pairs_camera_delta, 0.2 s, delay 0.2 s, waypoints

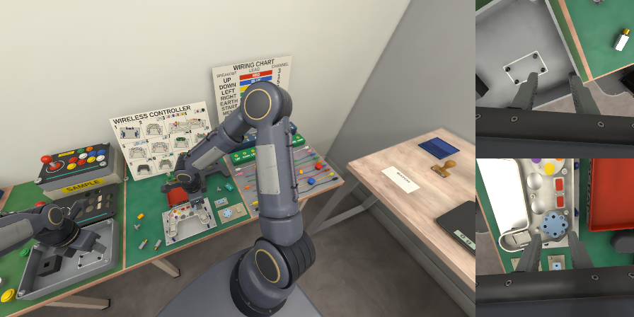R -161 177 725, -1 66 75, -38 -70 61, 35. L -473 296 590, 0 66 75, 99 11 -10, 45. Base. Camera 1528, 0 -66 -75

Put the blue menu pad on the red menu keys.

R: position x=+69 y=-8 z=+28 rotation rx=-0.4 ry=+0.3 rz=-0.3 grip=-8 | L: position x=+0 y=+0 z=+0 rotation rx=+0.1 ry=+0.2 rz=+0.5 | base forward=+1 left=+0 turn_left=+0.0
